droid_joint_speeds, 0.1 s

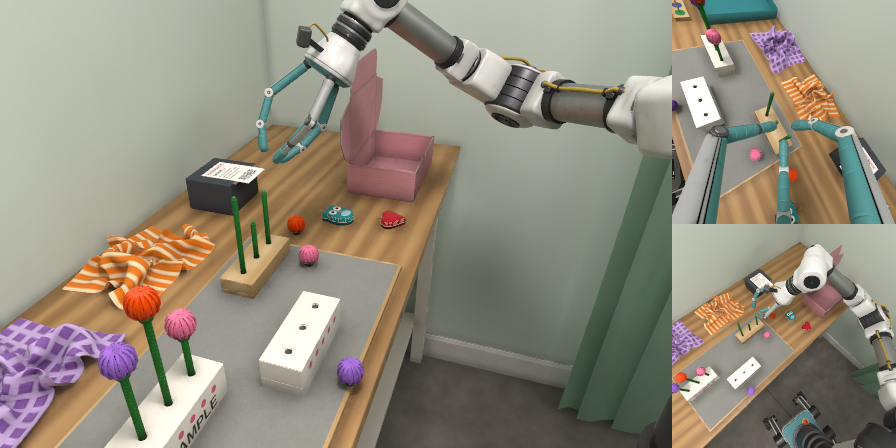R joints 78 41 -44 94 -99 87 -89, 654 -76 1044, 38 48 -79, 71 -70 -8, 26, tips 0 -19 200, 17 9 200, -17 9 200. Torso joints 269. Camera 205 543 1362, 41 -75 -51, -88 -48 -1

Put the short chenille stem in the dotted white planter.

[0.43, -0.49, -0.37, -0.64, -0.15, 0.55, 0.07, 0.85, 0.000, 0.000, 0.000, 0.000, 0.000, 0.000, 0.000, 0.000, 0.000, 0.000]
